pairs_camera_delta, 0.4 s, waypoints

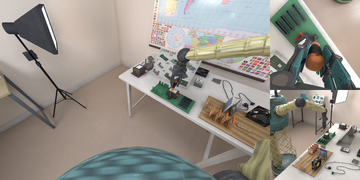R 309 -55 788, 2 68 74, -100 -6 8, 31. Camera 730, 0 -70 -72

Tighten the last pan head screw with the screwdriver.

position x=+1 y=+5 z=+4 rotation rx=+0.6 ry=+5.2 rz=+5.4 grip=-9
